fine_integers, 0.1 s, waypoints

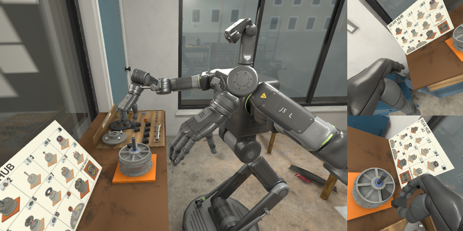R 525 -57 201, -1 0 -100, 78 63 -1, 23, tips 14 25 124, 24 62 126, 6 65 125, -10 42 56, -22 42 51. L 358 364 301, 0 0 -100, -100 0 0, 96, tips 15 12 123, 21 -106 124, 4 -106 125, -13 -107 122, -28 -104 102. Base. Camera 511 765 617, -21 -88 -43, -97 23 0
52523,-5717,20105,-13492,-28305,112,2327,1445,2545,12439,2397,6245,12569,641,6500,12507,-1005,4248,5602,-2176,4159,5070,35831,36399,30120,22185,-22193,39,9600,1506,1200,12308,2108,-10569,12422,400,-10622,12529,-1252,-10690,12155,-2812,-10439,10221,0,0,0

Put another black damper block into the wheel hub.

55333,-653,19909,-14481,-27835,1,888,1601,4049,12100,2227,5313,12290,631,5861,12292,-971,4136,5697,-2123,4118,5107,35858,36442,30103,22223,-22199,-25,9600,1506,1199,12309,2108,-10565,12424,400,-10619,12530,-1252,-10689,12154,-2812,-10438,10222,-73,11,-1
